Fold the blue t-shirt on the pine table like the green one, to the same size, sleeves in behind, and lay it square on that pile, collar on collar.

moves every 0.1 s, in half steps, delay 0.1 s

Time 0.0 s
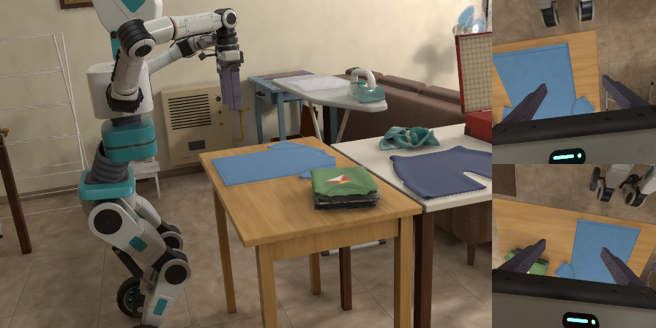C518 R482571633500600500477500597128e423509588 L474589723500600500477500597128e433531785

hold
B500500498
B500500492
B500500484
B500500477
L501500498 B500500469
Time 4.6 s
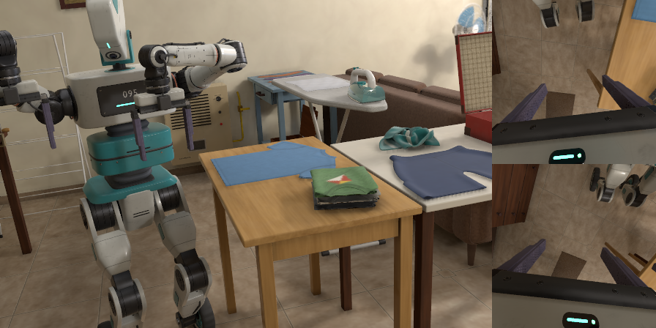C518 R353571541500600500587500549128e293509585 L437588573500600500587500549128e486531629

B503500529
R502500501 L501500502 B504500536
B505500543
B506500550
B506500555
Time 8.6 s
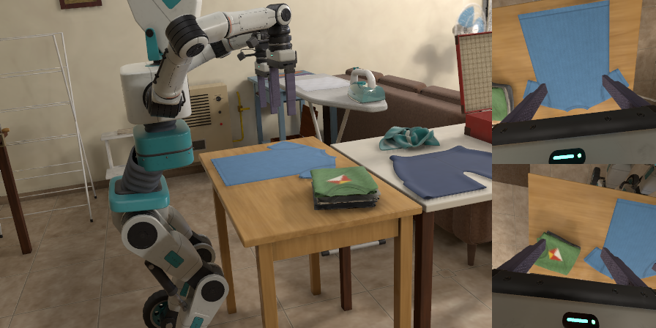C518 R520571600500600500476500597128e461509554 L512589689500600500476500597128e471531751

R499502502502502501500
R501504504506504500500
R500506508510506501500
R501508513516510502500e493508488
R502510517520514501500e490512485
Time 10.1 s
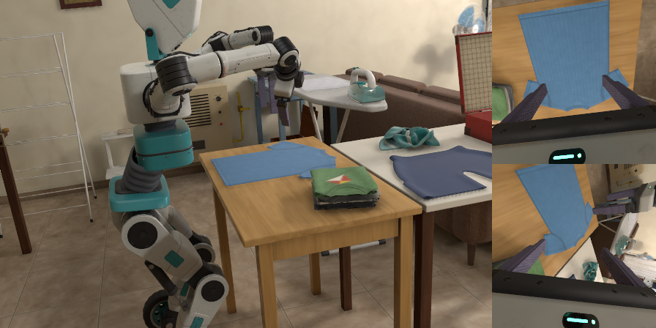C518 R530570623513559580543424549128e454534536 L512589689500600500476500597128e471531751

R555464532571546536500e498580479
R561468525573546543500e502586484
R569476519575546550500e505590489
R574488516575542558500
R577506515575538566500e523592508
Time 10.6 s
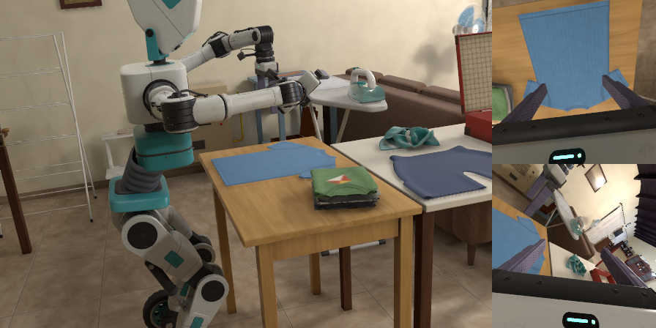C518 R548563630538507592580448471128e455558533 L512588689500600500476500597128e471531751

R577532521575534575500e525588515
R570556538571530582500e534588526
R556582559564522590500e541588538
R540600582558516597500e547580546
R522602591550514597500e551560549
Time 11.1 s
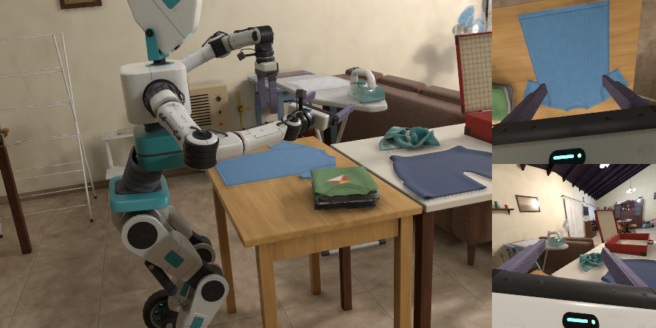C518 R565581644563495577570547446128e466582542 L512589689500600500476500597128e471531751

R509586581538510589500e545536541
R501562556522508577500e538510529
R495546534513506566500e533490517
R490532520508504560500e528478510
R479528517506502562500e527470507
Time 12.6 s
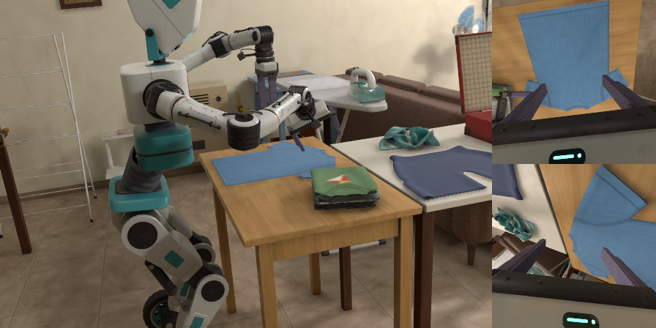C518 R555615660529576558405527513128e492572560 L512589689500600500476500597128e471531751

R491514481497550549500e518478517
R491510481496550545500e519474520
R491506479493552542500e517476519
R490504476491552539500e516478519
R490502475490550535500e514474516
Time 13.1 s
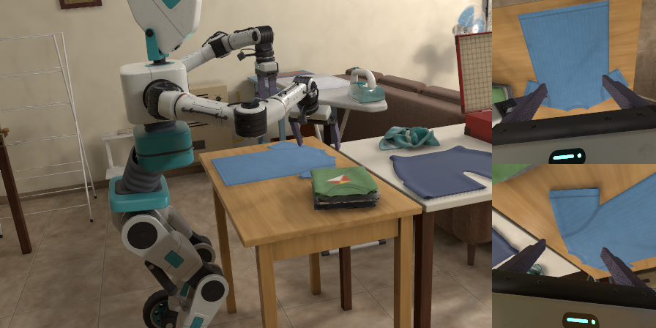C518 R552617655520588543416492554128e496567564 L512589689500600500476500597128e471531751

R492498475490550530500e512476516
R492494475490550528500e514476518
R492492475489548526500e510476515
R492492475488546522500e510476515
R492490475489546518500e509474513
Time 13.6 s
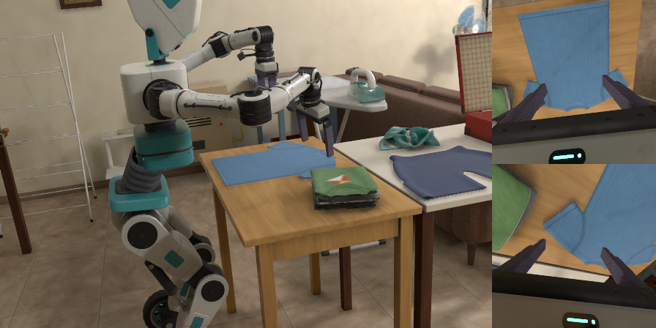C518 R550616647510596525460481589128e500559569 L512589689500600500476500597128e471531751

R492490475487544517500e506478514
R494486476487540515500e506476514
R494488478489538511500e504480509
R496488478489536509500e504482509
R495486480489532509500e505482512
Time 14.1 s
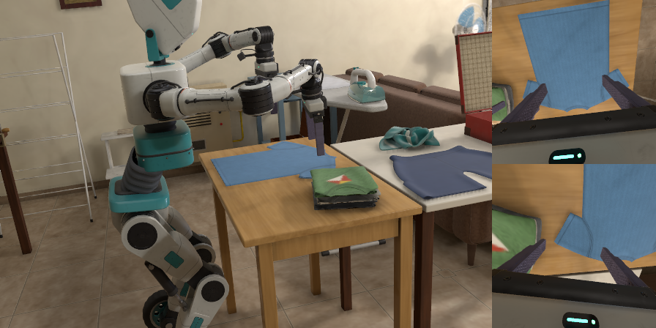C518 R548613640505599511500489599128e501553572 L512589689500600500476500597128e471531751

R495486482492530508500e502484507
R496488484492526506500e504486509
R495490486493522504500e502488507
R497490489493520502500
R496490491493516502500
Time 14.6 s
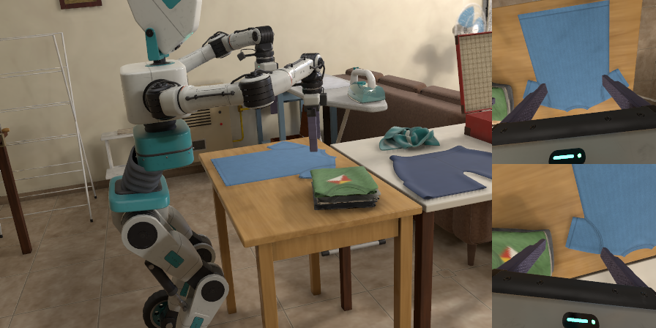C518 R547610636501600503523496597128e502550574 L512589689500600500476500597128e471531751

R498494493495512503500
R500496494498508501500
R499498496500506500500
R499498498500502500500
R500500500
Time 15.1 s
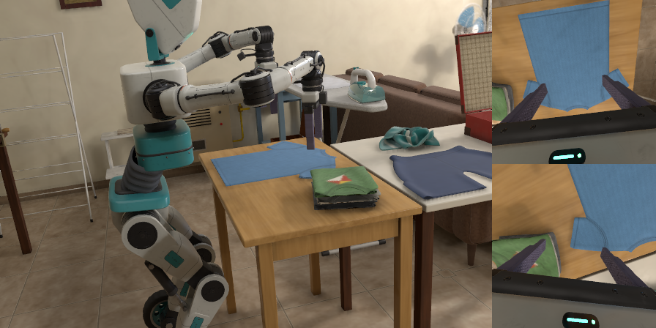C518 R546608635500600500532500595128e502549575 L512589689500600500476500597128e471531751

hold
hold
R499508502500500500490 L476516468500500500490
R501516504500500500481 L452532435500500500481
R501520504 L446536425
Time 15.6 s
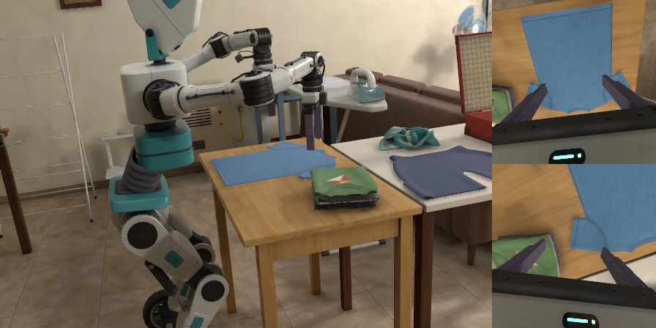C518 R546610635500600500531500595118e502550575 L507592682500600500476500597128e472532748

R501520504500500500481 L447534429500500500471
R501520504 L450534434
R501520504500502500490 L451536437499500502478e512504458
R501520502 L454536440e510504457
R501520502500500500491 L458534443498502499490
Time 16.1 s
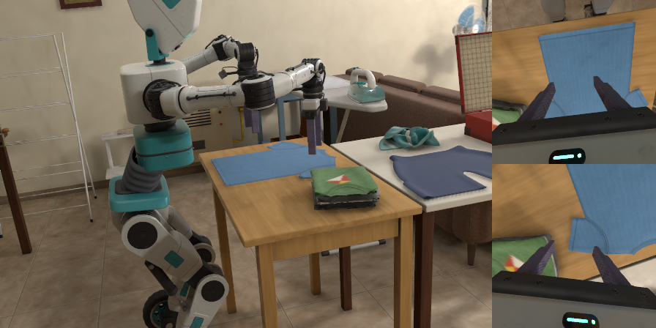C518 R547615636500600500532500595089e503552576 L493602664500600501476499597089e476533736

R501518504 L459534445
R501518504500500500490 L464532451500500500490
R501520502 L467532455
R501520502500500500490e501502502 L469534460498500499491
R501518502e503500505 L474534466
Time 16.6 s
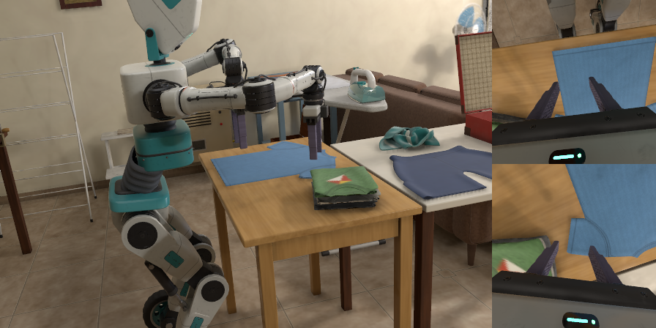C518 R547621637499600500532500595060e503554577 L483611650500600500476500597060e478537725

R501518504501500498490 L478532469499502502490
R499520502 L482532474
R500520500500500500497 L487532480500500500496
R501520502 L490532485
R501520502500500500497 L491532487498500499496
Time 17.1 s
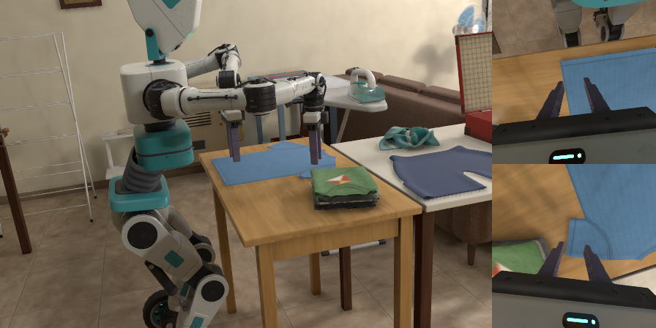C518 R547626638500600500532500595047e503556577 L478621644500600501477499597046e478541718

R501520502 L493532490
R501520502500502500497 L494532490500500500496
R499520502 L494532490
R499520502500500500497 L494530492500500500496
R499520502 L495530495
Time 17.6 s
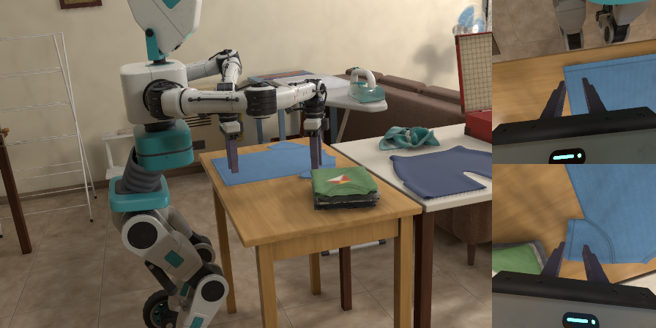C518 R547632638500600500533500594038e504558578 L476629641500600500477500597034e479545715

R502520501500500500496 L497530495498500499496e504538499
R502520501 L497530495e505550504
R499518502 L499528498500500500500e503548503
R500510500 L498516499e501526498
R500504500 Le500506500
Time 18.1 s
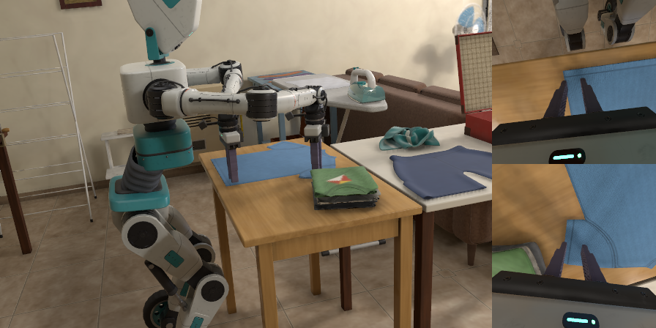C518 R547637639500600500533500594034e504560578 L476637640500600500477500597030e480555714

hold
hold
R500504500 L499506502
R500510500 L501510502
R499510502 L502510501
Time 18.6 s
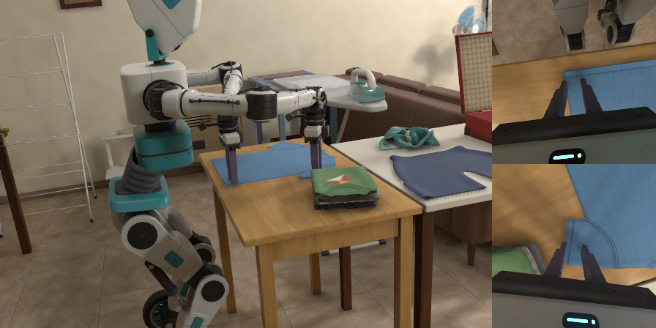C518 R548637639500600500533500594034e504561578 L475638640500600500477500597030e480556714

R499508502 L500508500
R500506500 L498506499
R500506500 L500504500
L500506500
R500506500
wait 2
R500506500500500500494 L500506500500500500495
R500504500500500500490 L500504500500500500490
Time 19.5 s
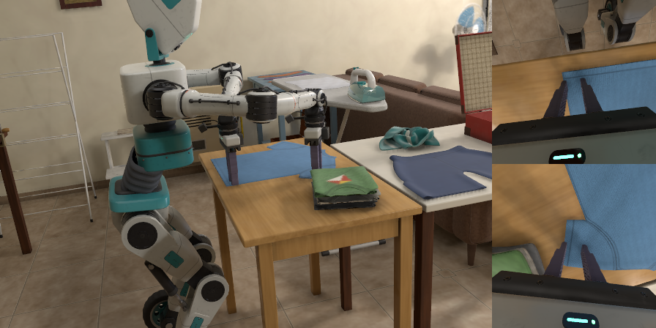C518 R547639639500600500533500594034e504562579 L476639640500600500477500597030e480557714

R501504502 L499504502500500500490
R503506505500500500490 L499504504498500499492
R503506505500500500495 L498504506
R501504504500500500490 L498506506499500502492
R501504504 L498506506
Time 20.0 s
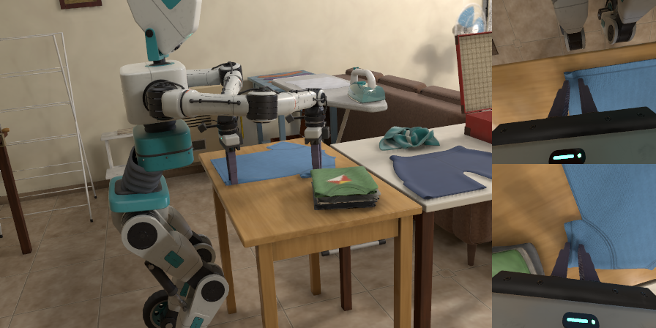C518 R548639640500600500533500594014e504562580 L475639641500600500477500597013e480557715

R503506505502500501497 L498504506500500500497
R503506505
R500504506500500500497 L500506506500500500497
R500504506 L500506508
R503506505500498500495 L498506508
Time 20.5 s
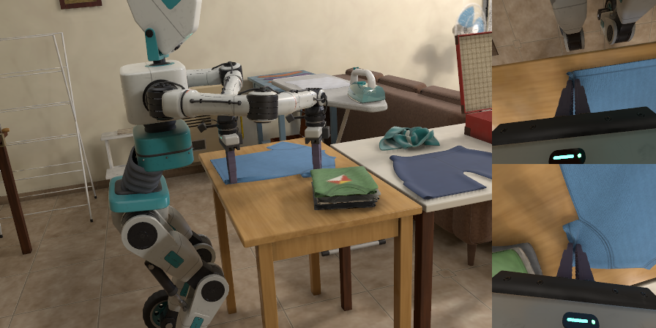C518 R548639641500600500533500594007e505562581 L475639642500600499477501597005e480557716

R503506505 L498506508
R500504506
R501504504e504492507 L500506508
R501506504e501496504
Re501502502
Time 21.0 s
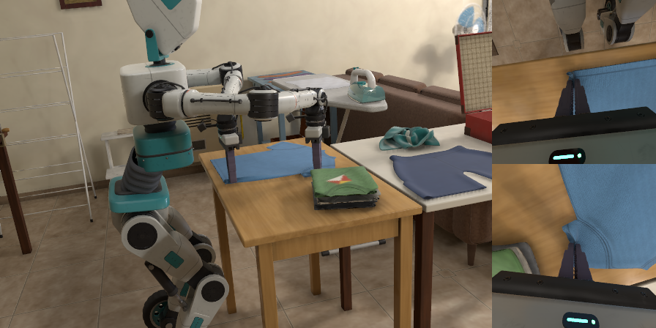C518 R549639643500600500532500595003e505561582 L475639643500600499477501597005e480557717

hold
hold
hold
hold
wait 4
R502488501499494498500 L499498502
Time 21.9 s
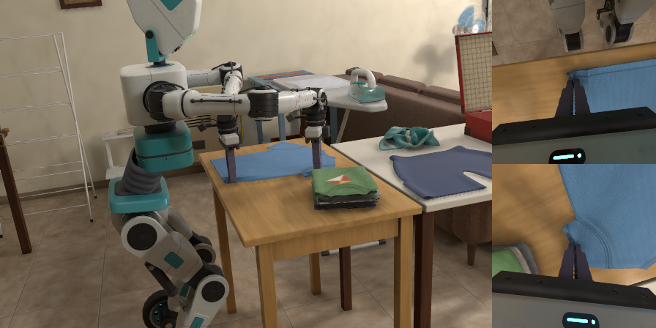C518 R549639643500600500532500595003e505561582 L475639643500600500477501597005e480557717

R501472502500488494500 L499490502
R498466506501486490500 L499488502
R498466508501486490500 L499488504
R497468512498486491500 L499488504
R498470514498486493500 L499490504
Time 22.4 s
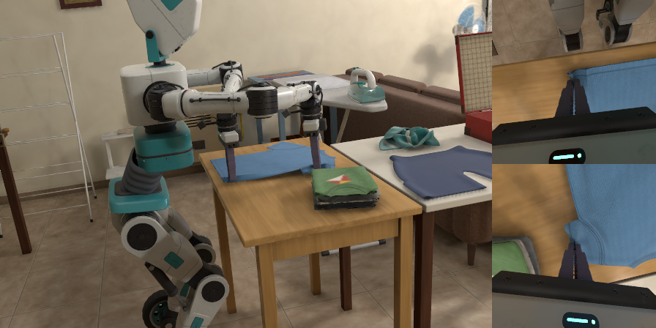C518 R548631644508600500521498598003e505557580 L475636644500600500477500597005e480556718

R498472516500486492500 L498490506
R495474517500484492500 L498490506
R495474519498484491500 L498490506
R494474523498486491500 L498490508
R493476525500486492500 L498492508
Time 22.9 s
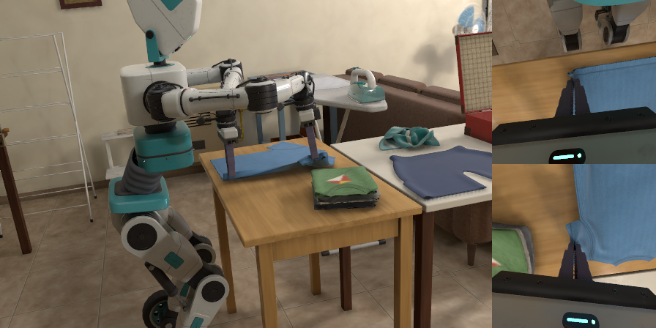C518 R547623649516599501507498600003e505554581 L474633646500600500477500597005e480554720

R495478526500486492500 L498494508
R494480528501486490500e502484509 L497494510
R494482529501484490500 L497494510496500499500
R491486531500484492500 L499494510490500497500
R492486535500486492500 L499494510488500499500
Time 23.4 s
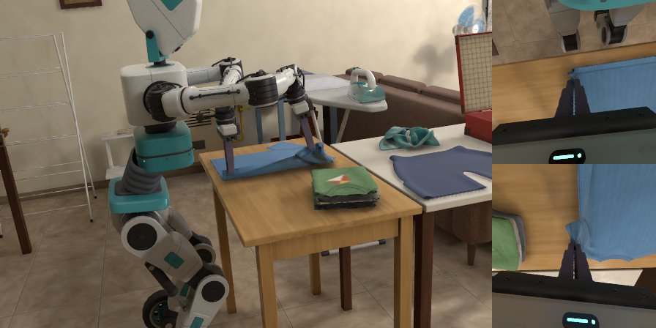C518 R546618657525597504493498600003e505551583 L474631648501600497477503597005e480554725

R492488535498486491500 L497496512486500498500
R491492533498486491500 L497496512487500496500
R490496535500486492500 L497498512487500496500
R492496535500484492500 L497498510486500498500
R490498535493486494500 L497500512486500498500
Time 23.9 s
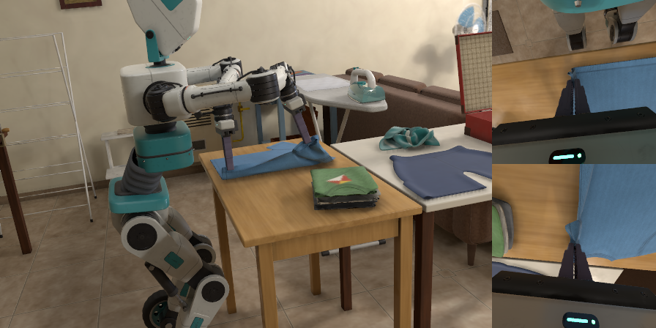C518 R543615667532595507479500598003e507550589 L473630651504599484477516596005e479555737

R491502533486488498500 L497500512487500496500
R492504535482488499500e508484567 L497502512487500496500
R493504533482490499500 L497502510488500497500
R495502519490494499500 L498500508492500498500
hold
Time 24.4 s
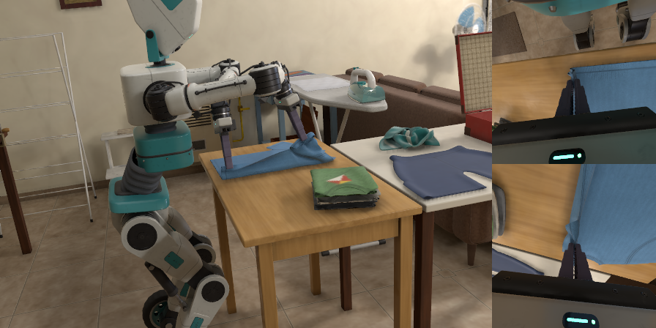C518 R541616676533594498468513594003e508547603 L472630654507596472478529593005e477558748

hold
L501500498
hold
hold
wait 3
R498506514492494500500 L499502504494500498500
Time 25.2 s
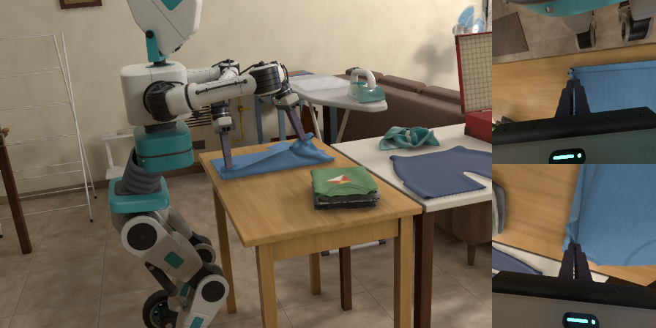C518 R541616676533594498468513594003e508547603 L472630654507596472478529593005e477558748

R494510528484490500500 L497502510488500499500
R493514533480488499500 L497504512486500498500
R491514531482488499500 L497504510487500496500e484510543
R492516529484490500500 L500506508487500496500
R494518528484490500500 L499506510487500496500
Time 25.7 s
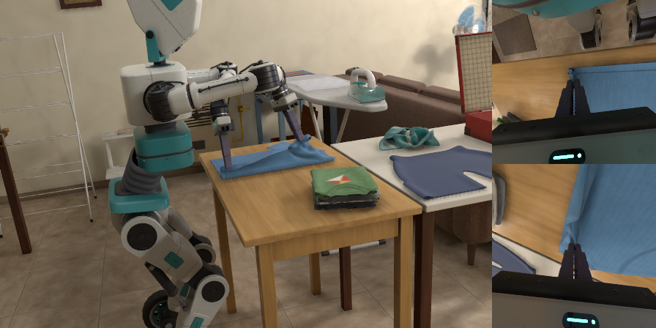C518 R539619683534593487460527588003e508549619 L472631657509592461479540589005e473562758

R495520526482488499500e490504559 L497506510487500496500
R494522521482488499500e488504559 L496506505486500498500
R495524519482488499500 L498506506486500498500
R495526517484488500500 L498508506487500496500
R498526516484488500500 L499508504487500496500
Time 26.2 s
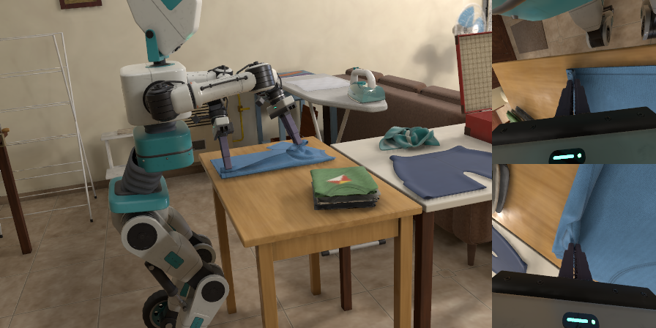C518 R537625689536590474451542577003e504551634 L471633659512586450480552583005e466567768

R498526514482488499500 L499508504487500496500
R497528512482488499500 L499508504487500496500
R498528508484488500500 L499508502486500498500
R499530504484488500500 L500508500486500498500
R499528504484490500500 L500510500487500496500
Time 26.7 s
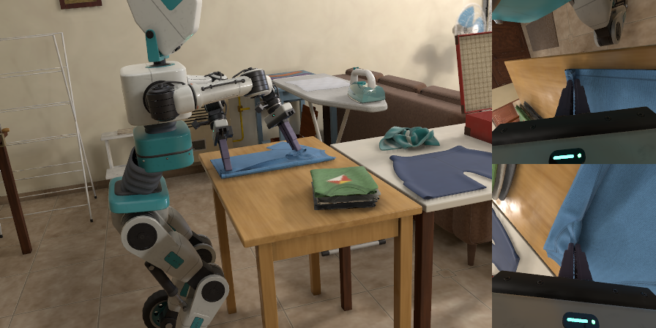C518 R537633692539584464443553563003e499558646 L471635659514578439482563576005e458574776

R499516502490494499500
hold
hold
hold
hold
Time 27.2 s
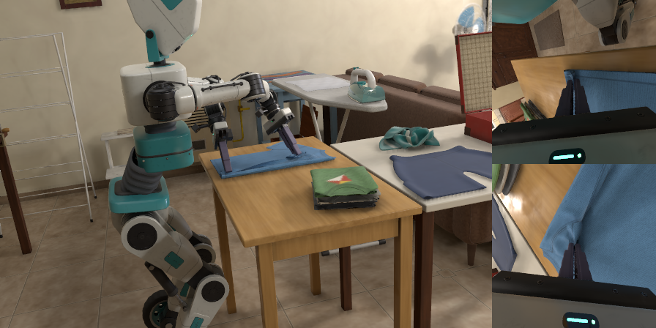C518 R537636693541582460441557557003e498559648 L471636659516575435483567573005e456576778

hold
R502498499499500502510 L501498496498500499508
R505498495498500501517 L502496494498500499516
R506496493 L502494494
R504496495500500500525 L502494494500500500524
R505494495 L502494494
